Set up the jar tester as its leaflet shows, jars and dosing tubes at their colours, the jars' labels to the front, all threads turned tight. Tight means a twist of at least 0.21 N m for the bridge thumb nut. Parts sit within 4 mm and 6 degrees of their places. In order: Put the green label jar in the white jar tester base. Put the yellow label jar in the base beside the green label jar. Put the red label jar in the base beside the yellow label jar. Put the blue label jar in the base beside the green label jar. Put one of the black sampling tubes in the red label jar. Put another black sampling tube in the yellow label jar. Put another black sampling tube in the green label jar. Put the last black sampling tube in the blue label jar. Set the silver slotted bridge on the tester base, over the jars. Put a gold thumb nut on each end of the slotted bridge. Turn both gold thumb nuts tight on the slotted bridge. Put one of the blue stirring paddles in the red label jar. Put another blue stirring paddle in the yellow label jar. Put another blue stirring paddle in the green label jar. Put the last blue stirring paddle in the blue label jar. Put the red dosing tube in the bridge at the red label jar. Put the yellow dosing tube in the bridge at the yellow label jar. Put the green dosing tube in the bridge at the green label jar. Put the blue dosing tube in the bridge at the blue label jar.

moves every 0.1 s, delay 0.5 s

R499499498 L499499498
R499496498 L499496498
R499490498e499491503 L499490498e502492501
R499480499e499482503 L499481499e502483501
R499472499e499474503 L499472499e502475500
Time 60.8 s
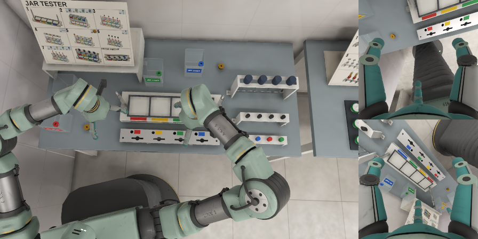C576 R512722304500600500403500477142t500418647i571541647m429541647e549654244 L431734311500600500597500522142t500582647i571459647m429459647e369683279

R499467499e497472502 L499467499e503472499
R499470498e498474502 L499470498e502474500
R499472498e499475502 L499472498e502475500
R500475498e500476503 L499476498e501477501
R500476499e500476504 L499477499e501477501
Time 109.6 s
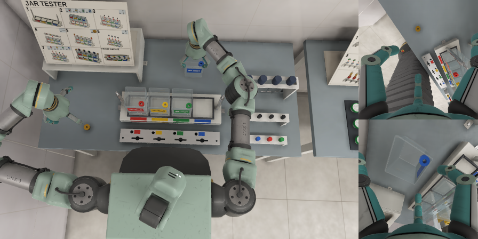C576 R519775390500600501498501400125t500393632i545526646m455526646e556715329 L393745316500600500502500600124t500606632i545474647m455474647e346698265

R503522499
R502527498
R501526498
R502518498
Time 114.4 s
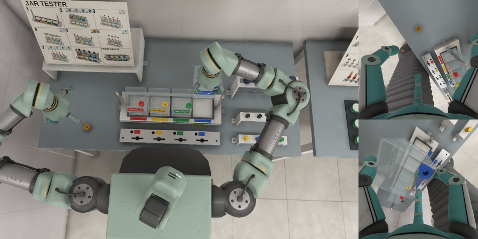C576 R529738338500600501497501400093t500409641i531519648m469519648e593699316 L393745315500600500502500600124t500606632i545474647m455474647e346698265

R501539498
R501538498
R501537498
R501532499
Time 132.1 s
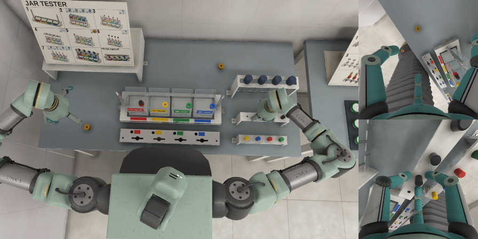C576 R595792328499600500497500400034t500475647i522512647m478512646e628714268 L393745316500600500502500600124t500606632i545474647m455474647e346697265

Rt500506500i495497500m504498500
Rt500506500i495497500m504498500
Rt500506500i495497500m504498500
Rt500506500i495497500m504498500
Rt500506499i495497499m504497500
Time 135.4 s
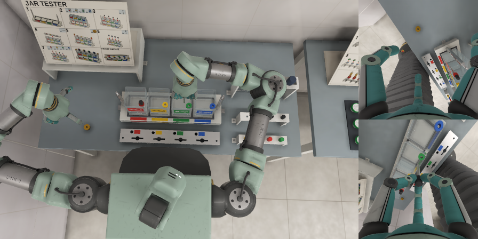C576 R503741336501600500497500400013t500487646i512507646m486508646e573698326 L393745316500600500502500600124t500606632i545474647m455474647e346697265

hold
hold
hold
hold
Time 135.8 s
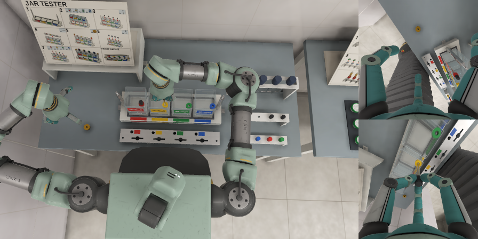C576 R485747336501600500497500400012t500487646i512507646m486508646e553702330 L393745316500600500502500600124t500606632i545474647m455474647e346697265

hold
R502499499
hold
hold
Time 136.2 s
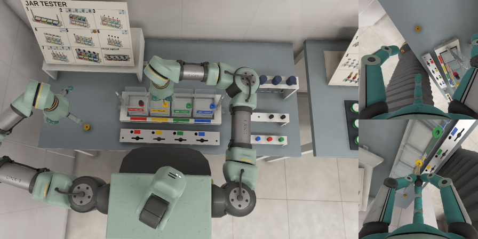C576 R485747336500600500497500400013t500487646i512507647m486508646e554702330 L393745316500600500502500600124t500606632i545474647m455474647e346697265

hold
hold
hold
R502500498
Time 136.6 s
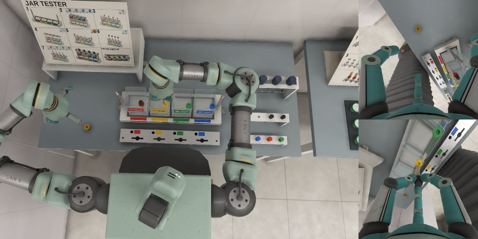C576 R485747336500600500497500400013t500487646i512507647m486508646e554702330 L393745316500600500502500600124t500606632i545474647m455474647e346697265

R503501498501500500500
R504502498
R503502499
R502504499
R502506499
R502507498
R501505498
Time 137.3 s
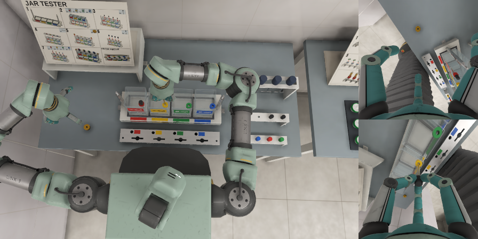C576 R486747336500600500497500400013t500487646i512507647m486508646e554703330 L393745316500600500502500600124t500606632i545474647m455474647e346697265

hold
hold
hold
R501515499e499515499
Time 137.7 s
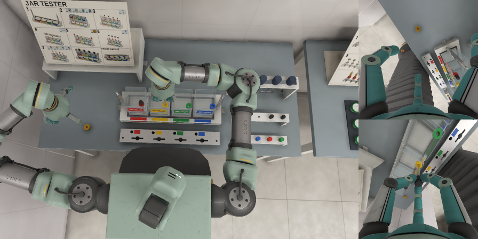C576 R486749336500600501497501400013t500487646i512507647m486508646e555704330 L393745316500600500502500600124t500606632i545474647m455474647e346697265

R501531499e501528497
R502544499
R501542499
R501534499
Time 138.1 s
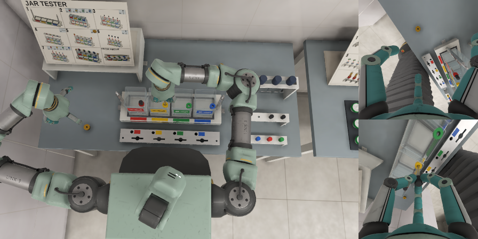C576 R486751336500600501497501400013t500487646i512507647m486508646e555705330 L393745316500600500502500600124t500606632i545474647m455474647e346697265

R501523498
R501511499
hold
Rt500509496i489493494m512494493
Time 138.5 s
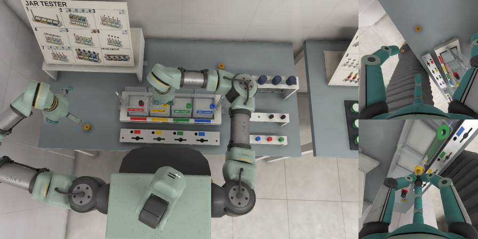C576 R486762336500600500497500400013t500487646i512507647m486508646e555713329 L393745316500600500502500600124t500606632i545474647m455474647e346698265

Ri488493494m513493493
Ri489493494m512494493
Rt500506497i491495495m509495495
Rt500502499i497498499m503498499
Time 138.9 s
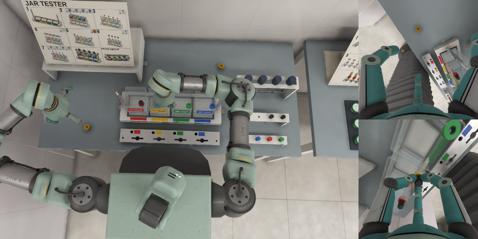C576 R486770336500600500497500400013t500487646i512507647m486508646e555720328 L393745315500600500502500600124t500606632i545474647m455474647e346697265

Rt500499500i501500500m499500500
R501498499t500498500i502501500m498501500
R502496499t500497500i503502500m497502500
R505484497t500496500i503502500m497502500
R512472495t500491500i507504500m493504500
R532472488m495503500
R552482481m498501500
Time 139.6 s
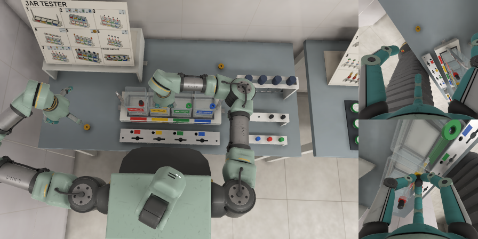C576 R486770336500600501497501400015t500486647i514507647m485509646e555720328 L393745316500600500502500600124t500606632i545474647m455474647e346698265

R568492476
R575498477t500499500e569503474
R577501481
R577503485
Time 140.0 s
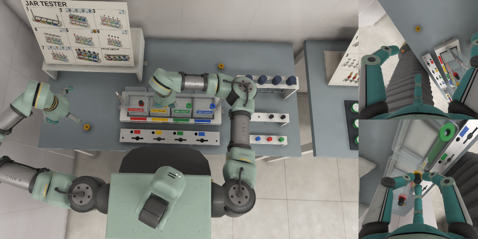C576 R489764335500600501497501400027t500479647i518510647m480512646e560715328 L393745316500600500502500600124t500606632i545474647m455474647e346697265

R577504489
R577506491
R578508494
R578510497
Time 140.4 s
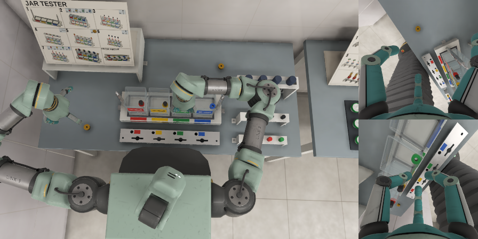C576 R513762328500600501497501400032t500476647i521512647m479512646e585715319 L393745315500600500502500600124t500606632i545474647m455474647e346698265

R578513500
R577515503
R576517504500500500500
R576517505
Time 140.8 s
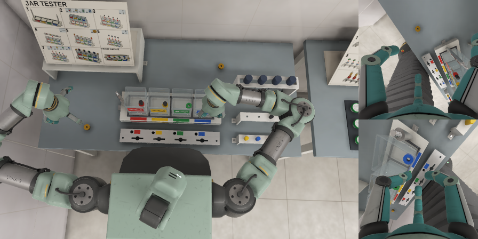C576 R541764324500600501497501400033t500476647i521512647m479512646e610713300 L393745316500600500502500600124t500606632i545474647m455474647e346698265

R576517504
R574517504
R565519503
R553521503
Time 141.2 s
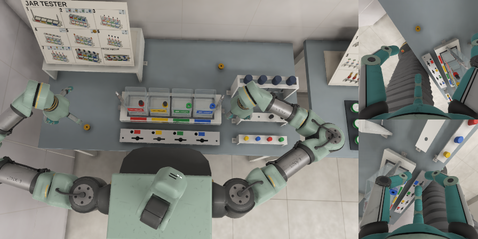C576 R569769325500600500497500400033t500476647i521512647m479512646e625710278 L393745315500600500502500600124t500606632i545474647m455474647e346698265

R535524502
R519527501
R506528500
R501526499
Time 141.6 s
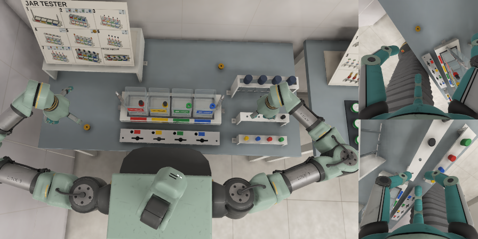C576 R596776327499600500497500400033t500476647i521512647m479512646e631708264 L393745315500600500502500600124t500606632i545474647m455474647e346698265

R499517499
hold
hold
hold
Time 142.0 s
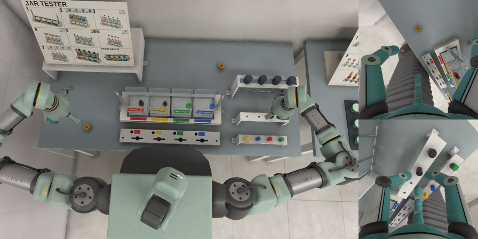C576 R609784327499600500497500400033t500475647i521512647m479512646e631710262 L394745316500600500502500600124t500606632i545474647m455474647e346698265

hold
hold
hold
hold
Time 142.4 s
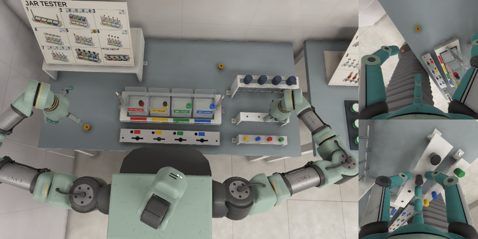C576 R609791327500600500497500400033t500476647i521512647m479512646e630712263 L393745316500600500502500600124t500606632i545474647m455474647e346698265

R499499499
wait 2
R500498499t500505500i495497500m503498501
R501498499
Rt500505500i495497500m504498500
Rt500505500i495497500m505497500
Rt500505500i495497500m505497500
Rt500505500i495497500m505497500
Rt500505500i494497500m505497500
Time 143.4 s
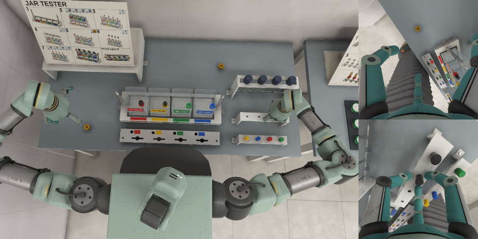C576 R609791327500600500497500400029t500478647i520511647m480511647e630712263 L393745316500600500502500600124t500606632i545474647m455474647e346698265

Rt500503500i499500499m501499499
Rt500505497i492496495m508496495
R500497499t500509494i486492491m514492491
R500483499t500513493i481489489m518489489
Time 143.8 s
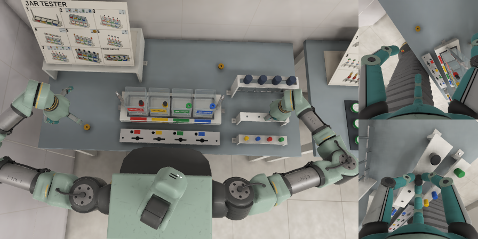C576 R609791327500600500497500400016t500485647i514507647m485508647e630712263 L393745316500600500502500600124t500606632i545474647m455474647e346698265

R500464499i482490490m517490490
R500447499i483491490
R499439499
R497437499
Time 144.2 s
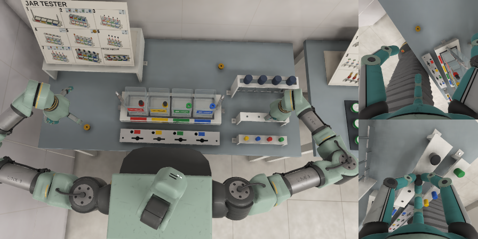C576 R609791327500600500497500400013t500486646i513507647m487508647e630712263 L393745316500600500502500600124t500606632i545474647m455474647e346698265

R492437500
R478442502499500500500
R463448504
R446460506
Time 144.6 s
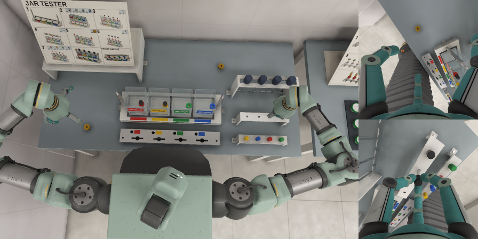C576 R609778327500600501497501400012t500486646i512506647m487507646e631709261 L394745316500600500502500600124t500606632i545474647m455474647e346698265

R435470507
R427478506
R426481504
R426482500
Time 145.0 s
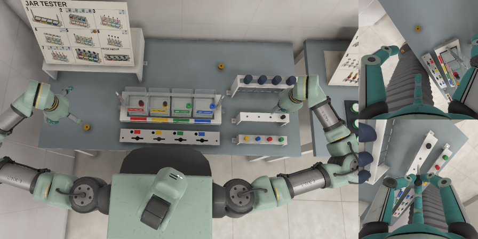C576 R605756328500600501497501400012t500486646i512506647m487507646e632703262 L394745315500600500502500600124t500606632i545474647m455474647e346698265

R426483497
R426486494
R425489494
R425495498
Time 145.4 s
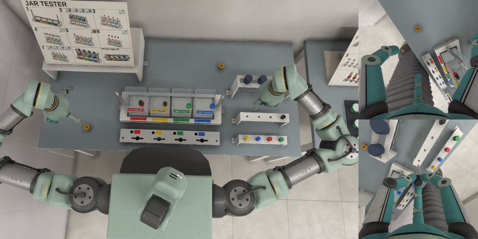C576 R578745331500600500497500400012t500486646i512506647m487507646e624702281 L393745316500600500502500600124t500606632i545474647m455474647e346698265

R425501503
R427508509
R430513512
R442516512
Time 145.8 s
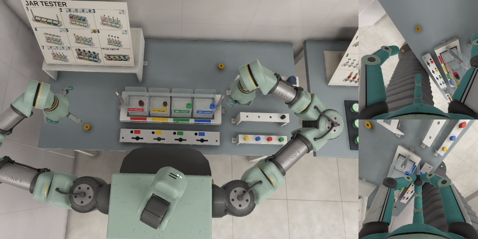C576 R550740330501600500497500400012t500486646i512506647m487507646e611701301 L393745316500600500502500600124t500606632i545474647m455474647e346698265

R457517509
R477512505
hold
hold
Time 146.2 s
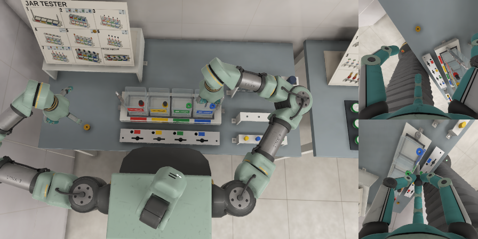C576 R526741332500600500497500400012t500486646i512506647m487507646e594702315 L393745316500600500502500600124t500606632i545474647m455474647e346698265

hold
hold
hold
hold
